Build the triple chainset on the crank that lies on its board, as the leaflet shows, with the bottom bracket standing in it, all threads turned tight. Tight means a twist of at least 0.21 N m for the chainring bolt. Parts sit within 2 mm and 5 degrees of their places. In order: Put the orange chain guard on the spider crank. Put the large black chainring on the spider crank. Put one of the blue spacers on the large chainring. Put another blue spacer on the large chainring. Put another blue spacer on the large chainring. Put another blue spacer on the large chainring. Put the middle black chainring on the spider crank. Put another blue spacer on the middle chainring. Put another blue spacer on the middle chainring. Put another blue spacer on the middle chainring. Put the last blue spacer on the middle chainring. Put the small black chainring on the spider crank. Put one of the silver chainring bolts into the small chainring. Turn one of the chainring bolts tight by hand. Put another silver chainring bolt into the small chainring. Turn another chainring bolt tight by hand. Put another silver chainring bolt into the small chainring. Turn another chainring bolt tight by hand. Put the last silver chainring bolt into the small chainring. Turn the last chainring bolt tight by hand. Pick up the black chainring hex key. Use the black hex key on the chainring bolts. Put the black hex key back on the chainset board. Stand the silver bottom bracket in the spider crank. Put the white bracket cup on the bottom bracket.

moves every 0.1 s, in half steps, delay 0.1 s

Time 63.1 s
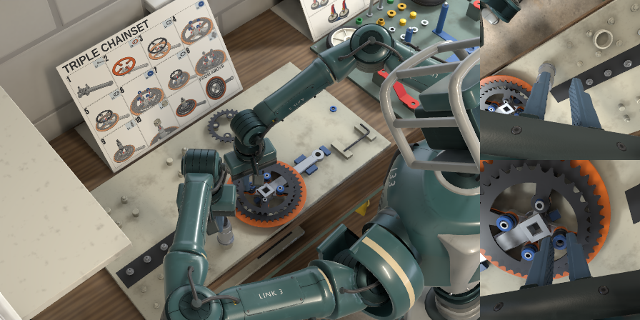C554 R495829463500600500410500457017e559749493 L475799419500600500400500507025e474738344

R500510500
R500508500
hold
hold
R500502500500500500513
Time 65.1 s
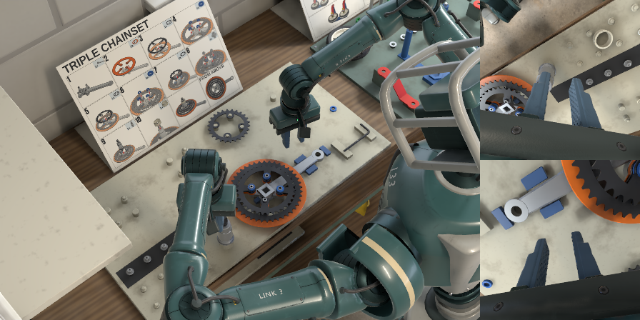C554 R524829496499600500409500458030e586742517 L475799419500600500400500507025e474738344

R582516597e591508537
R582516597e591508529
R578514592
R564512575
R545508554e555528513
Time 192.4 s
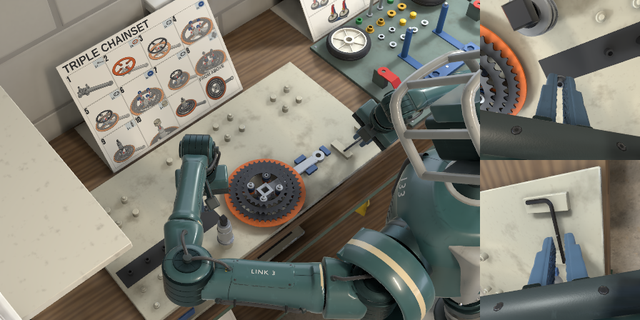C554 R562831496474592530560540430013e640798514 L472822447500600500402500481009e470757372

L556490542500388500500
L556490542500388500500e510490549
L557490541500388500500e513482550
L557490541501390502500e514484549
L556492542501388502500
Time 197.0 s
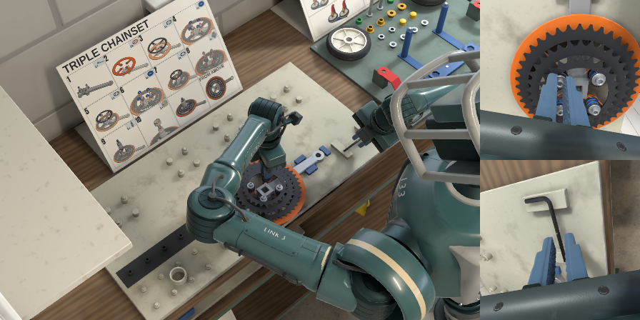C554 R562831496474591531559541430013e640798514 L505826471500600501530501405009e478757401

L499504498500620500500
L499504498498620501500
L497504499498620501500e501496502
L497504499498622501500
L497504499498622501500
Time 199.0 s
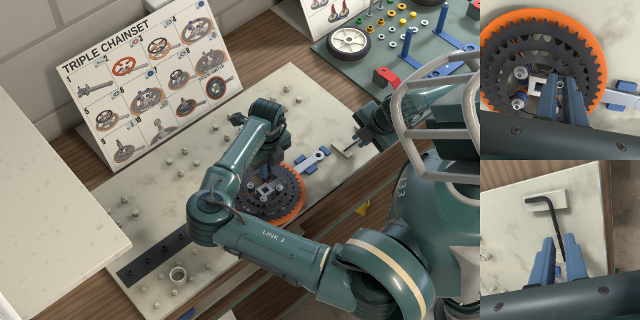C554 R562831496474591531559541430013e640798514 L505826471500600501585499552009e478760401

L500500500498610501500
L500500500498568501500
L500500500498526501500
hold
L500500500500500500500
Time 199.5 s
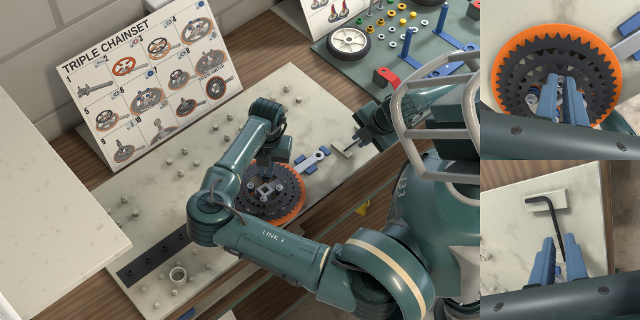C554 R562831496474591531559541430013e640798514 L505826471500600501598500479009e478760401

L500500500500490500510
L500500500502450499500e500496500
L500500500502406499500
L500500500500384500500
L500500500500380500500
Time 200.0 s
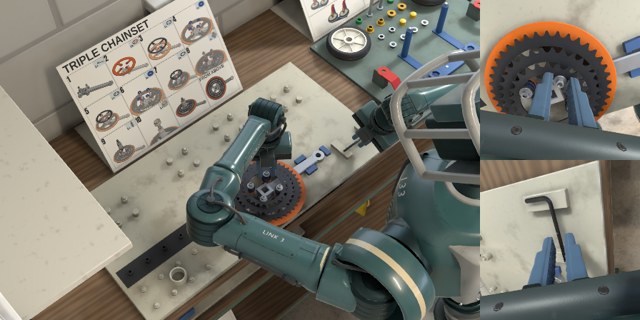C554 R562831496474591531559541430013e640798514 L505826471500600501599500515019e478760401

L500500500500382500500e501494502
L500500500500382500500
L498500501501380502500
L498500501503380501500
L500500500502380499500
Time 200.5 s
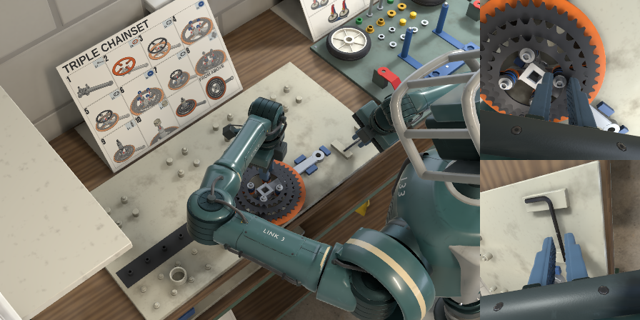C554 R562831496474591531559541430013e640798514 L505826471500600501530500595019e478759401

L500500500502380499500
L500500500500380500500e501496502
L500500500500380500500
L500500500500382500500
L500500500500382500500
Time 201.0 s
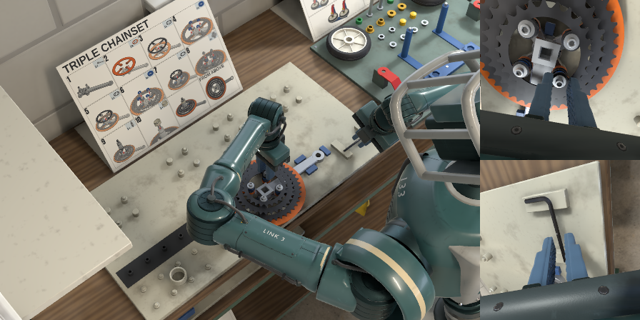C554 R562831496474591531559541430013e640798514 L505826471500600501427500568019e478759401

L500500500501380502500
L500500500501380502500e501492502
L499500498502380499500
L499500498502380499500
L502500499500380500500
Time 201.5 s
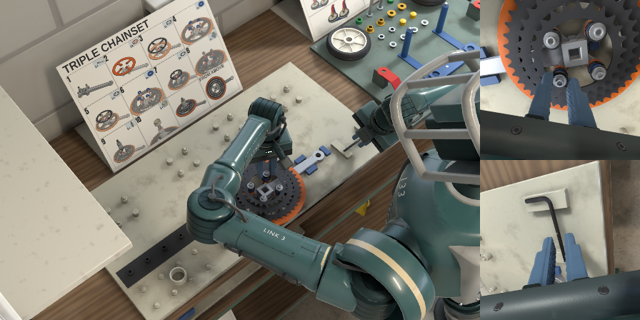C554 R562831496474591531559541430013e640798514 L505826471500600501407500464019e478758401

L502500499500380500500
L500500500500382500500
L500500500500380500500e501494502
L501500502500380500500
L500500500501380502500
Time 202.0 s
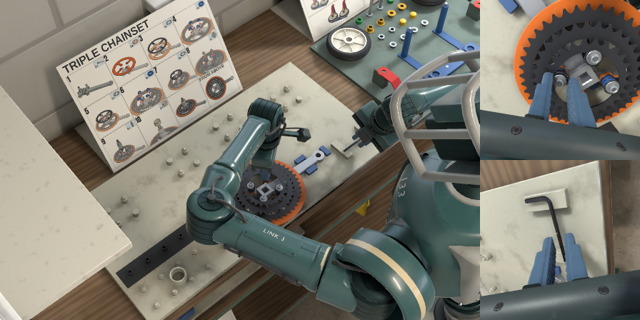C554 R562831496474591531559541430013e640798514 L505826471500600501503501400019e478758401

L500500500501380502500
L500500500500390500500e502490503
L500500500500430500500
hold
hold
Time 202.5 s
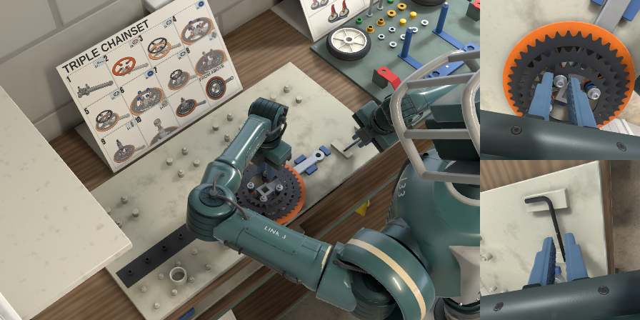C554 R562831496474591531559541430013e640798514 L505826471499600501579501438019e478756402

hold
L500500500500550500481
L500500500500600500500
L500500500499618498500
L500500500499618498500
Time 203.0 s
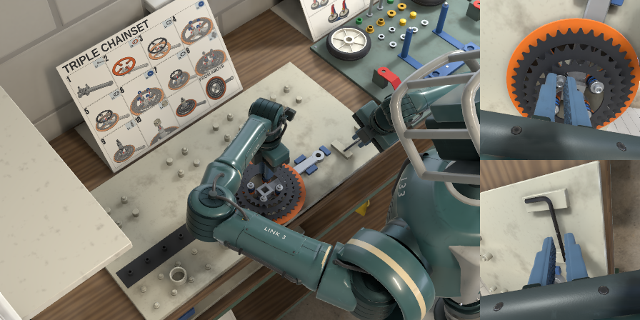C554 R562831496474591531559541430013e640798514 L505826471500600501542501409009e478757401

L500500500500620500500
L500500500500620500500
L499500498498620501500
L499500498498620501500
L499500498498620501500
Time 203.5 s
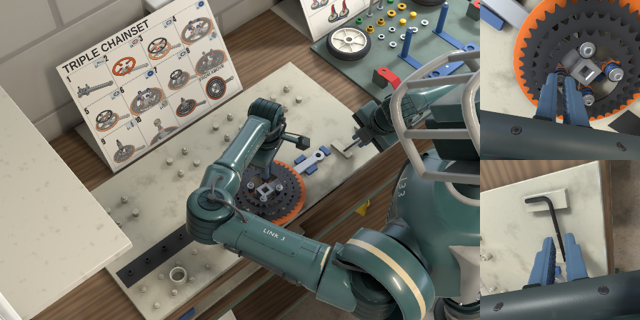C554 R562831496474591531559541430013e640798514 L505826471500600501436501423009e478759401

L499500498500620500500
L499500498498620501500e501494502
L499500498498618501500
L497500499498618501500
L497500499498620501500
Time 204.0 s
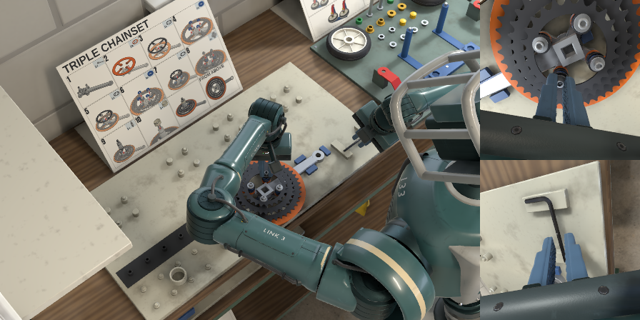C554 R562831496474591531559541430013e640798514 L505826471500600501401500513009e478758401

L497500499498620501500
L497500499498620501500
L498498501498620501500
L498498501498620501500
L498498501500620500500
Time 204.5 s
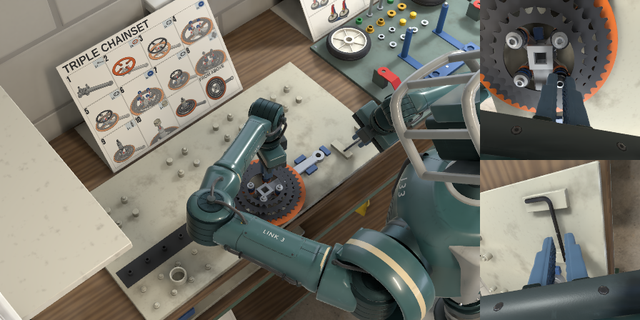C554 R562831496474591531559541430013e640798514 L505826471500600501469499595009e478760401

L498498501500620500500
L498498501498620501500e501494502
L498498501498620501500
L498498501498618501500
L498498501500618500500
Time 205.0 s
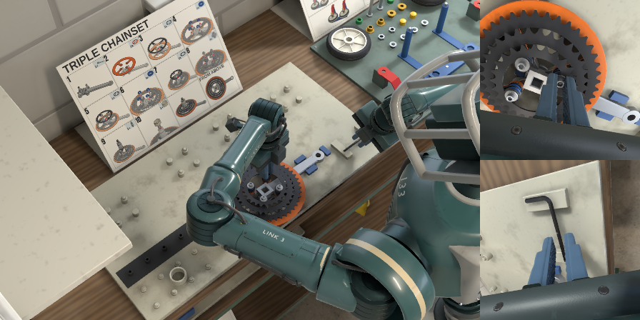C554 R562831496474591531559541430013e640798514 L505826471500600501579499561009e478760401

L500498500500620500500
L500498500500612500500
L500498500500570500500
L500498500500526500500
hold
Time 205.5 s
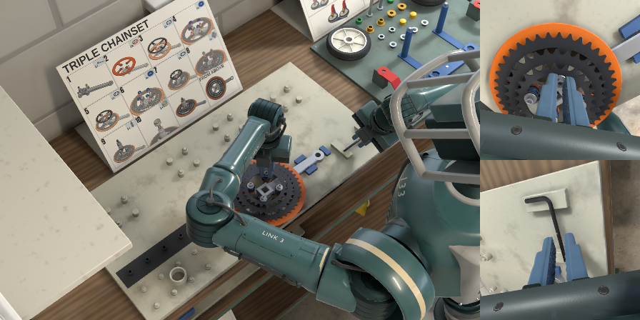C554 R562831496474591531559541430013e640798514 L505826471500600501598500480009e478761401

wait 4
L500496500
hold
hold
L501496502500450500510
L501496502500400500500e502490503
L502498499500382500500
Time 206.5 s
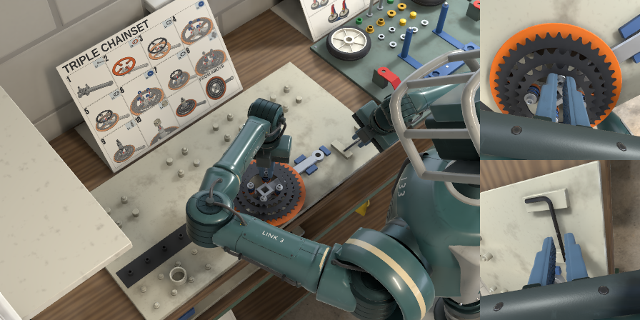C554 R562831496474591531559541430013e640798514 L505826471500600501600500504017e478760401

L499502498500380500500
L500502500500380500500
L500500500500382500500
L500500500500382500500
L500500500500380500500
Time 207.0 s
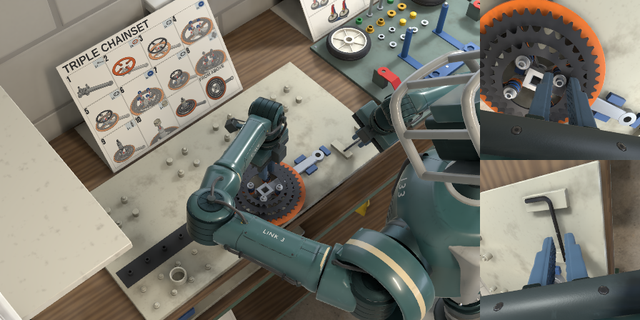C554 R562831496474591531559541430013e640798514 L505826471500600501551499586019e478759401

L500500500503380501500
L500500500503380501500e500492500
L497500499500380500500
L498500501500380500500
L500502500502380499500
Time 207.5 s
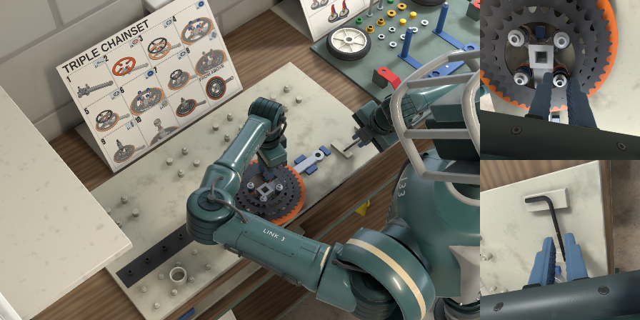C554 R562831496474591531559541430013e640798514 L505826471500600501444499583019e478759401

L502500499502382499500
L500500500500380500500
L500500500500380500500
L500500500501380502500e501494502
L499500498501380502500
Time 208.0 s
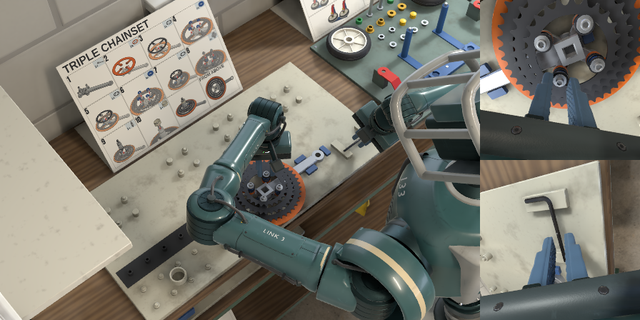C554 R562831496474591531559541430013e640798514 L505826471500600501403500475019e478759401

L500500500500382500500
L500500500502382499500
L502500499502380499500e500494500
L502500499500380500500
L500498500500380500500
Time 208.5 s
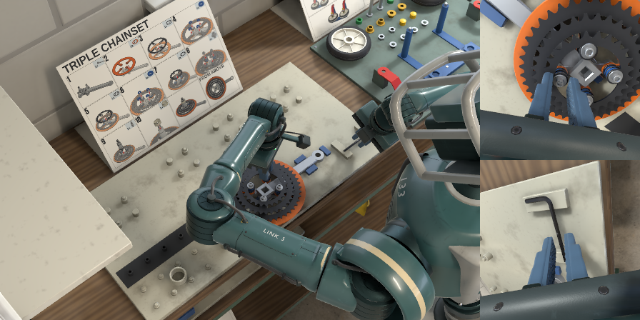C554 R562831496474591531559541430013e640798514 L505826471500600501470501405019e478758401

L500500500500380500500
L500500500500382500500
L500500500500390500500e502490503
L500500500500430500500
L500500500500474500500
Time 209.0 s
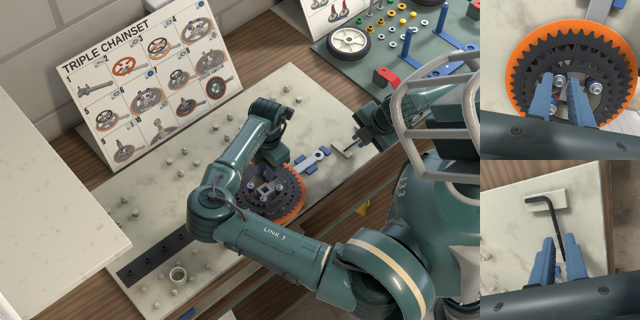C554 R562831496474591531559541430013e640798514 L505826471500600501571500430019e478757401

hold
hold
hold
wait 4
L500502500500550500481
L500502500500600500500
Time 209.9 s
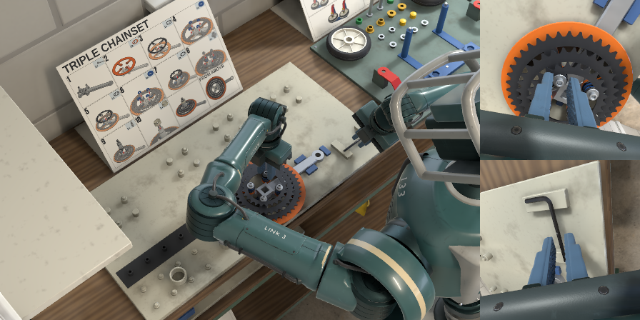C554 R562831496474591531559541430013e640798514 L505826471500600501579500438019e478756402

L500500500500618500500
L500500500500618500500
L499500498500620500500
L499500498498620501500
L499500498498620501500
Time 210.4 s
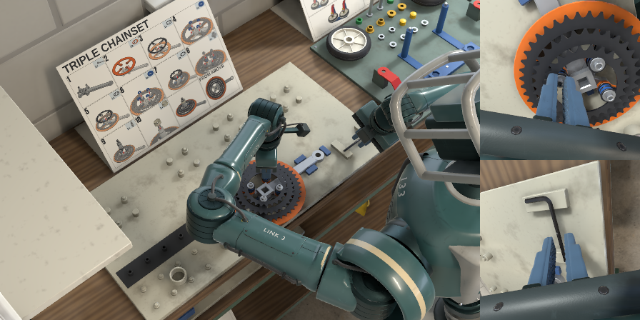C554 R562831496474591531559541430013e640798514 L505826471500600501476501403008e478758401

L499500498498620501500
L499500498500620500500
L499500498498618501500e501494502
L499500498498618501500
L499502498498620501500
